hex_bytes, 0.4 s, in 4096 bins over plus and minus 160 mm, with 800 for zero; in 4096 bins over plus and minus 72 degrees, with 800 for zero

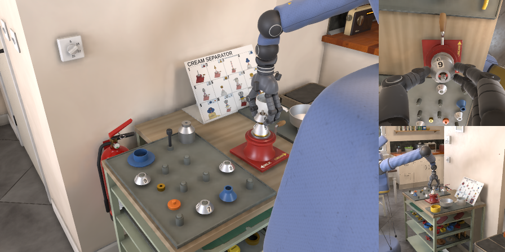R 258 667 1193, 1 100 0, 57 -1 -82, 52, tips 0 -38 176, 15 37 178, -15 37 178. Base. Camera 849, -1 51 86, 100 3 0

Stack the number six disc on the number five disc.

7FF7FE96A800800800C10800800800800800800800800800800800800
